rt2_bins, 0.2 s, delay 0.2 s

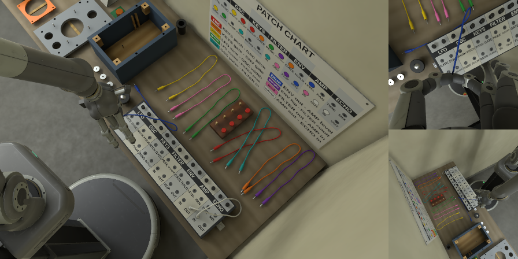R 430 40 144, 12 -20 -97, -62 -78 9, 0, tips 0 -12 158, 30 94 177, 0 6 162, -30 94 177. Base. Camera 311 -425 1184, 23 22 -95, 66 -75 -2

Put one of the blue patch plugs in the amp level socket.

0 143 116 109 128 128 128 255 128 130 127 128 129 128 128 125 126 128 129 128 128 128 128
